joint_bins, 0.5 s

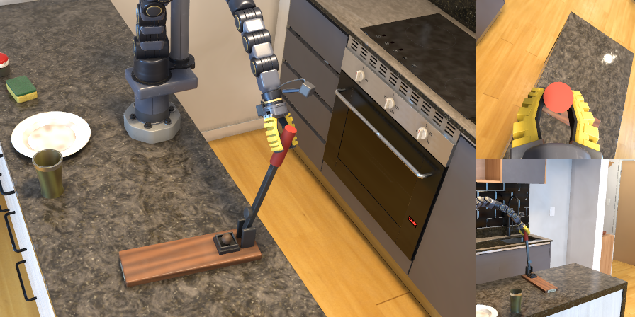R joints 13 8 -26 20 56 11 149, 546 108 320, 64 2 -77, 30 -93 22, 27. Camera 1468 -518 1202, -67 37 -65, 43 90 7

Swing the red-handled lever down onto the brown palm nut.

124 126 141 137 140 123 143 69
